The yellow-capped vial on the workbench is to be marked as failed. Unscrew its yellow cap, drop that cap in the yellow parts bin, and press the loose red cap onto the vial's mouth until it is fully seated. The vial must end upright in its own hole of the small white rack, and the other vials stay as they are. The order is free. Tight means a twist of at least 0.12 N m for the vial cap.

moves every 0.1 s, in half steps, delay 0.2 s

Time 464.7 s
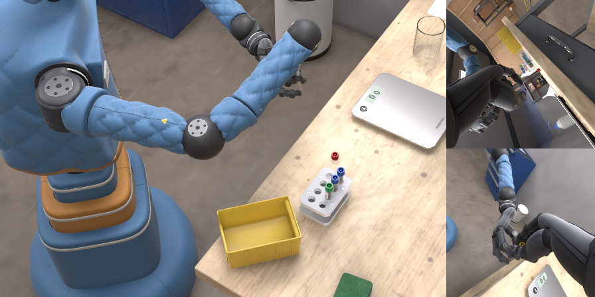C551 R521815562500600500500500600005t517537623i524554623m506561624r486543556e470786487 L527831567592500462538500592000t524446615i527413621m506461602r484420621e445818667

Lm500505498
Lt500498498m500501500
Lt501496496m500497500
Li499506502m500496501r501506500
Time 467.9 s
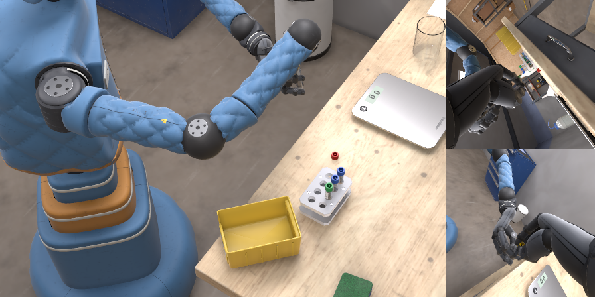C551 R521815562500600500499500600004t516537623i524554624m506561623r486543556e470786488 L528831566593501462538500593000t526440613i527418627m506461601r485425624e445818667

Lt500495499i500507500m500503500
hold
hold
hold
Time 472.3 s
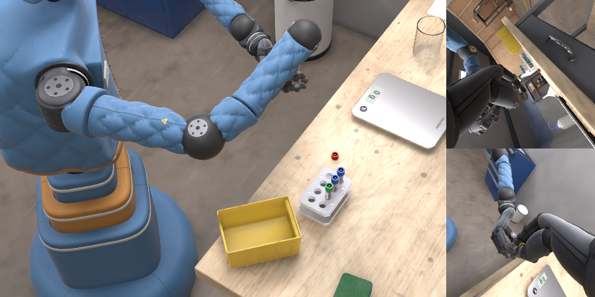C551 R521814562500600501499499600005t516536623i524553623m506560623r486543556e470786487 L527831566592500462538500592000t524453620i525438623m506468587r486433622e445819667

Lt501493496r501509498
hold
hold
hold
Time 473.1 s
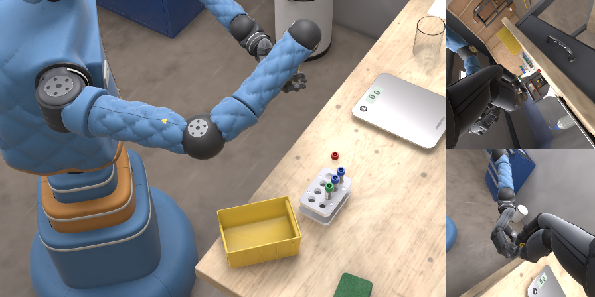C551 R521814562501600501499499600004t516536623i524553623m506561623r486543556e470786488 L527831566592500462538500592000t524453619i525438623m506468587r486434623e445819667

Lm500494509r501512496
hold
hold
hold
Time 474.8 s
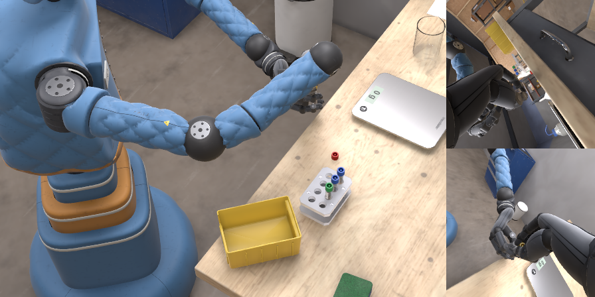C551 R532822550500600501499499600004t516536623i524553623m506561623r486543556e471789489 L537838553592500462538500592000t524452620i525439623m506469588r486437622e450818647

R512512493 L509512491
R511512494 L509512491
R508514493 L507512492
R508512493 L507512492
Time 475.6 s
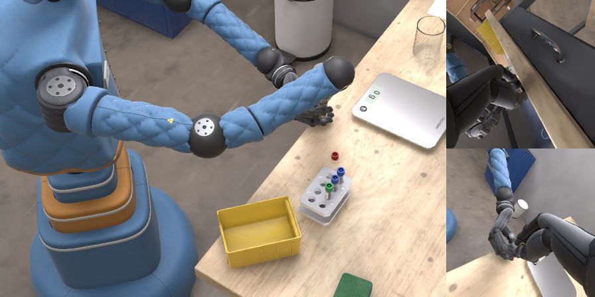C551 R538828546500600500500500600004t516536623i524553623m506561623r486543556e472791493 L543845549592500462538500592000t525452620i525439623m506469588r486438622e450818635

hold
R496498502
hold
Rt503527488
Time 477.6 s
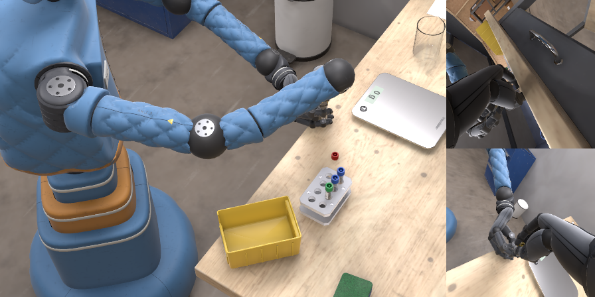C551 R538830547500600500500500600004t516536623i524553623m506561623r486543556e472792493 L542846549592501462538500592000t525452620i525439623m506469588r486438622e449818635

hold
hold
hold
hold
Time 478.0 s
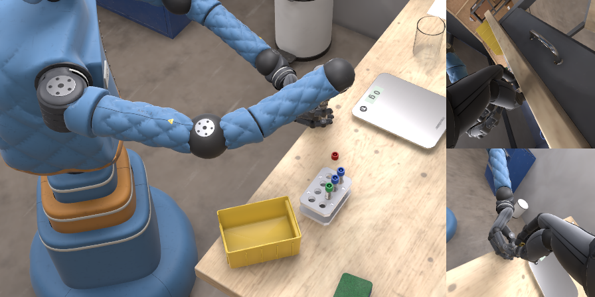C551 R538830547500600500500500600004t516536623i524553623m506561623r486543556e472792493 L542846549592501462538501592000t525452620i525439623m506469588r486438622e449818635

hold
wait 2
Rt502520492i500498499m500484492
Rt501506498i500499500m500495498
Rt500499500i500501500m500501500
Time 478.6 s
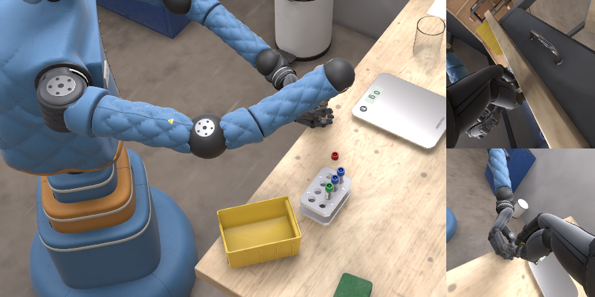C551 R538830547500600500500500600004t516536623i524553623m506561623r486543556e472792493 L542846549592501462538501592000t525452620i525439623m506469588r486438622e449818635

Rt500499500i500501500m500501500
Rt500499500i500502500m500501500
Rt500498500i500503500m500501500
Rt500492500i501509501m500506500r500499502
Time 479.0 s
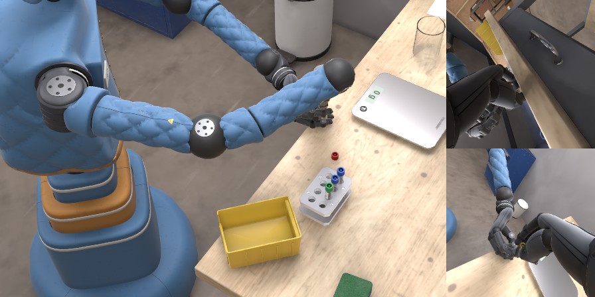C551 R538829547500600500500500600009t516534623i524555623m506564624r486543556e472792493 L542846549592501462538501592000t525452620i525439623m506469588r486438622e449818635

Rt501487500i502518501m500513500r500499505
Rt501488500i502519501m500514500r500500506
Ri501510500m500506500r500499506
Rt500497500i500502500m500499500r500499505
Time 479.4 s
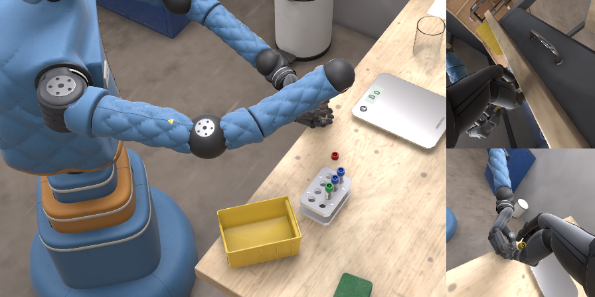C551 R538830547500600500500500600035t517523623i526572624m506576624r487542561e472792493 L542846549592501462538501592000t525452620i525439623m506469588r486438622e449818635

Rm500496500r500499504
hold
hold
R496494502
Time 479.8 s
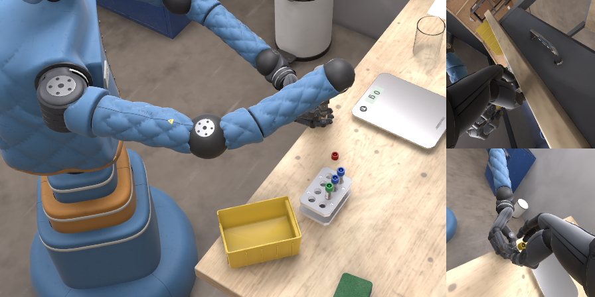C551 R538830547500600500500500600038t517520623i526574624m506574624r487540566e472792493 L542846549592501462538501592000t525452620i525439623m506469588r486438622e449818635

R501490502
R504486503
hold
hold
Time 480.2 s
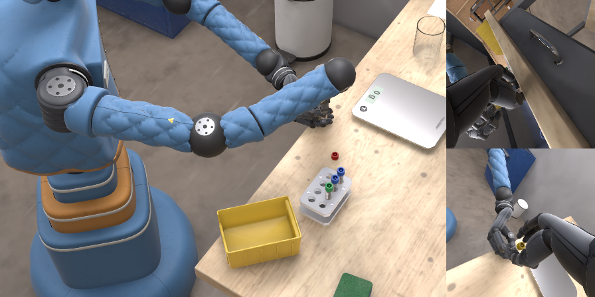C551 R538829547500600500500500600038t517520623i526574624m506574624r487540566e472791493 L542846549592501462538501592000t525452620i525439623m506469588r486438622e449818635

hold
hold
R496496502500504500500
R496494502500532500500
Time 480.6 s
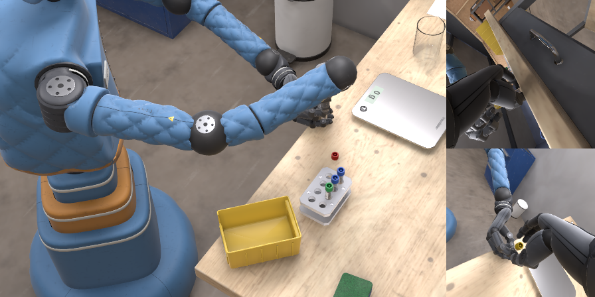C551 R539828547500600500500500600038t517520623i526574624m506574624r487540566e473791494 L542846549592501462538501592000t525452620i525439623m506469588r486438622e449818635

R496494502499564498500
R496492500499578498500
R496492505500578500500
R497492506502578499500e484480466
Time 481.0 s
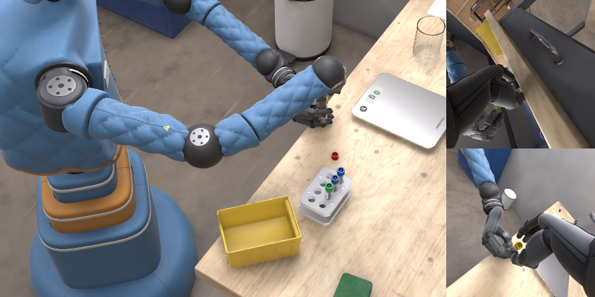C551 R539828547501600499531501595038t517520623i526574624m506574624r487540566e470792487 L542846549592501462538501592000t525452620i525439623m506469588r486438622e449818635

R497494504502578499500
R496494502502578499500
R497496504503580501500
R498498505503582501500
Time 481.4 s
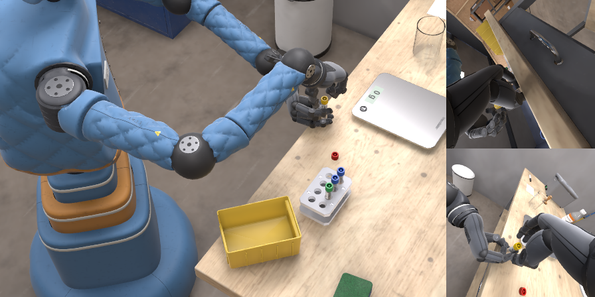C551 R539827547501600499579500562038t517520623i526574624m506574624r487540566e465788478 L542846549592501462538501592000t525452620i525439623m506469588r486438622e449818635

R500496504500586500500
R499496503500592500500
R499498503500594500500
R499498503500592500500
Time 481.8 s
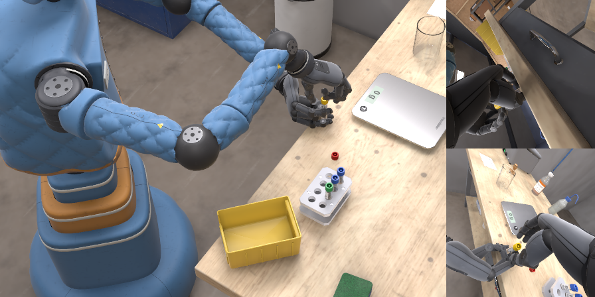C551 R539827548500600500600500494038t517520623i526574624m506574624r487540566e469785484 L542846549592501462538501592000t525452620i525439623m506469588r486438622e449818635

R499496503497564499500
R496496502497528499500
hold
hold
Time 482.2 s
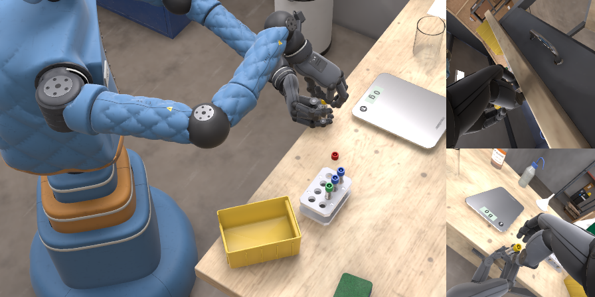C551 R539827548501600500586499450038t517520623i526574624m506574624r487540566e473785495 L542846549592501462538501592000t525452620i525439623m506469588r486438622e449818635

hold
L496498502
R498498501
R499500503
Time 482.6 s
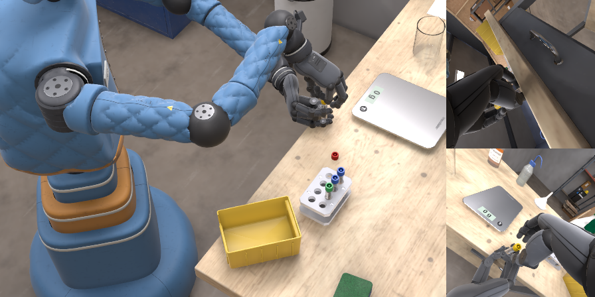C551 R539827548501600500586499449038t517520623i526574624m506574624r487540566e473785495 L542846549592501462538501592000t525452620i525439623m506469588r486438622e449818635

R499502503
hold
hold
hold
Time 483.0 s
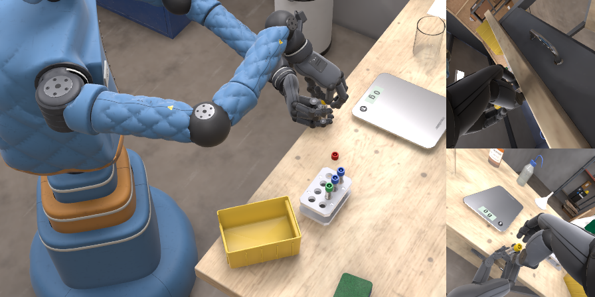C551 R539827548501600500586499450038t517520623i526574624m506574624r487540566e473785495 L542846549592501462538501592000t525452620i525439623m506469588r486438622e449818635

Rt500503500i500497500m500497500
Rt500504500i500496500m500496500
Rt500504500
Rt500504500i500496500m500496500
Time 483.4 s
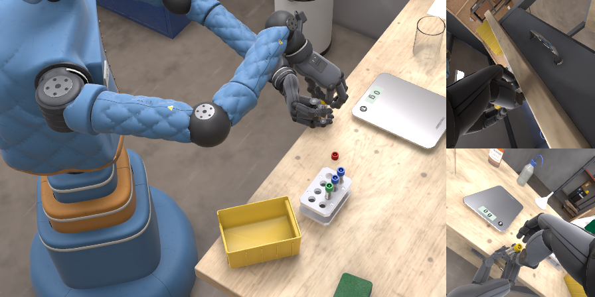C551 R539827548501600500586499450035t517521623i526572624m506572624r487540566e473785495 L542846549592501462538501592000t525452620i525439623m506469588r486438622e449818635

Rt500504500i500496500m500496500
Rt500504500m500496500
Rt500504500i500496500m500496500
Rt500504500m500496500
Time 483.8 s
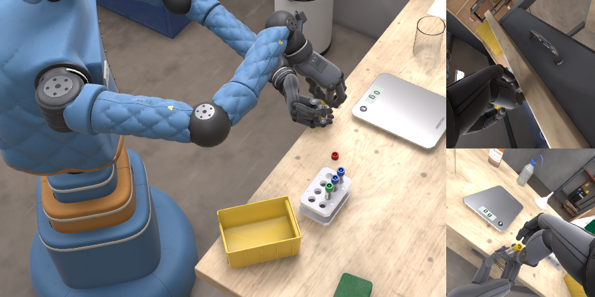C551 R539827548501600500586499449024t517526623i525567624m506567624r487540566e473785495 L542846549592501462538501592000t525452620i525439623m506469588r486438622e449818635

Rt500504500i500496500m500496500
Rt500504500i500496500m500496500
Rt500504500i500496500m500496500
Rt500499500i500496500m500496500
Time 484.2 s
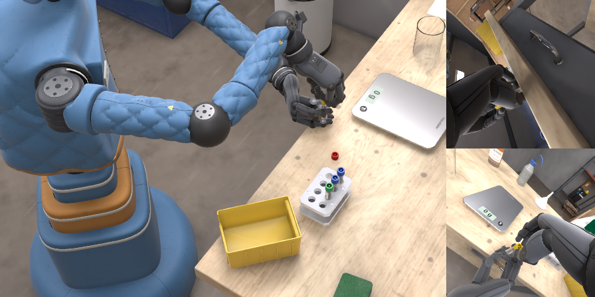C551 R539827548501600500586499449016t517531624i525563624m506562624r487540566e473785495 L542846549592501462538501592000t525452620i525439623m506469588r486438622e449818635

Rt500499500i500496500m500496500
Ri500496500m500501500
Rt500503500i500499500m500499500
Rt501515496i500495498m500494498r500500499
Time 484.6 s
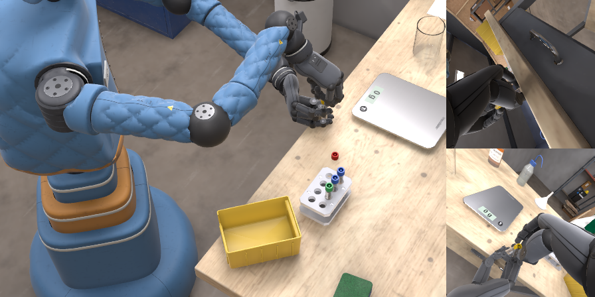C551 R539827548501600500586499449012t517530624i524558625m506559624r487540566e473785495 L542846549592501462538501592000t525452620i525439623m506469588r486438622e449818635

Rt502522492i499491496m500490495r500500497
Rt502520493m500491496
Rt502521492i499490496m500490495r500500497
Rr500500497
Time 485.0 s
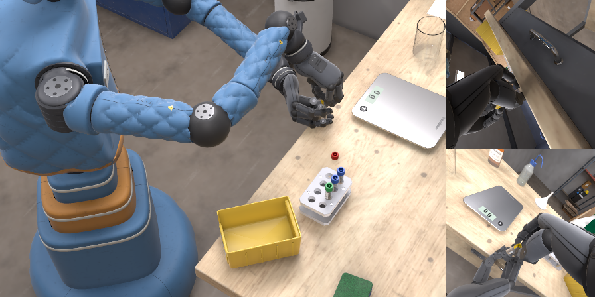C551 R539827548501600500586499450008t517534623i524558624m506558624r487541564e473785495 L542846549592501462538501592000t525452620i525439623m506469588r486438622e449818635

Rr500500497
Rr500500497
hold
Rt502522492i499489496m500489495r500501497
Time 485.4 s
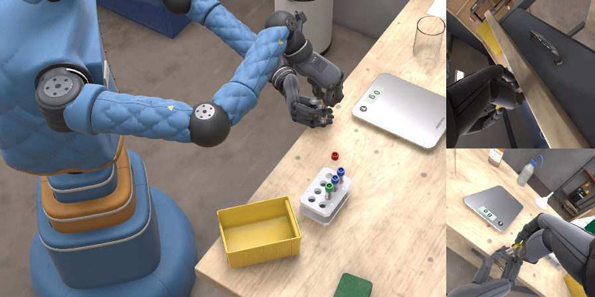C551 R539827548501600500586499450007t517534623i524557624m506558624r487541561e473785495 L542846549592501462538501592000t525452620i525439623m506469588r486438622e450818635

R498500501t502523491
R498504501m500489494
R496506502r500501499
R496506502t503526489i499487495m500487494
R496508500t504529487i499486494m500486493r500501499
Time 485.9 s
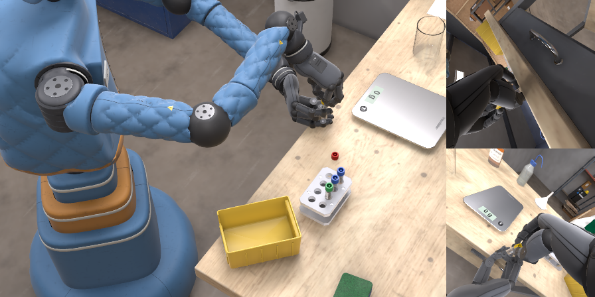C551 R539828548501600500586499449007t517534623i524557624m506558624r487542557e473786495 L542846549592501462538501592000t525452620i525439623m506469588r486438622e449818635

R496512500 Lm500496505
R497514499 Lm500494507
R498514501 Lm500494508
Lm500494510
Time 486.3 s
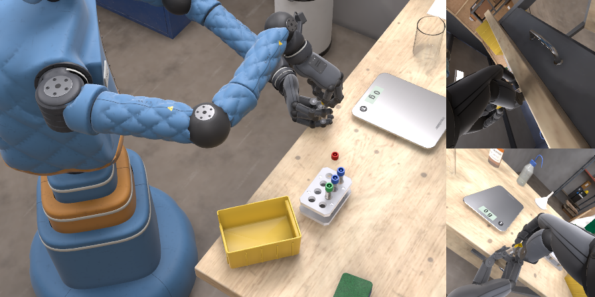C551 R539828548501600500586499449006t517535623i524557624m506558624r486543556e473786495 L542846549592501462538501592000t525452620i525440623m506469587r486438622e449818634

R496512500
hold
hold
R496514500
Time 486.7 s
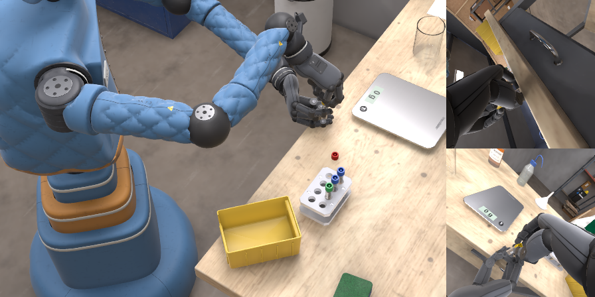C551 R540828548501600500586499449006t517535623i524557624m506558624r486543556e473786495 L542846549593502462538501593000t525452620i525440623m506469588r486438622e449818634

R496516500
R496518500
R496520500
R496522500
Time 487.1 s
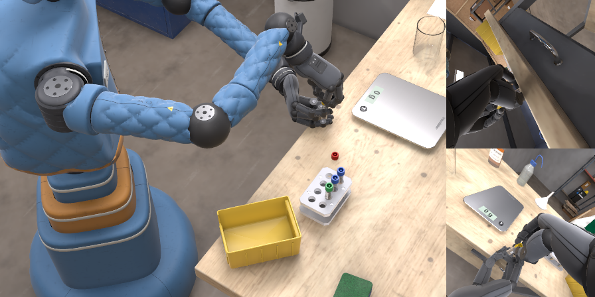C551 R540829548502600500586498449006t517535623i524557624m506558624r486543556e473786495 L542846549592501462538501593000t525452620i525440623m506469588r486438622e449818634

R495522498
R495522498
R495522498
hold
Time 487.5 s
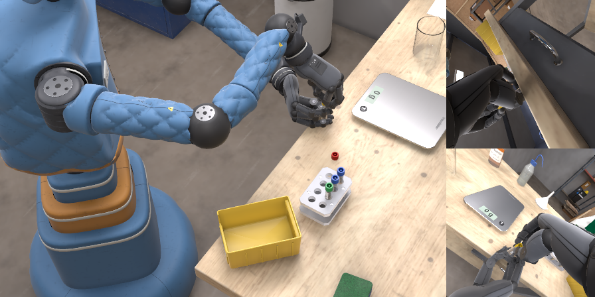C551 R540830548502600500586498450006t517535623i524557624m506558624r486543556e473787495 L542846549592502462538501593000t525452620i525440623m506469588r486438622e449818634

Rt503527488m500485492
hold
hold
R493520499
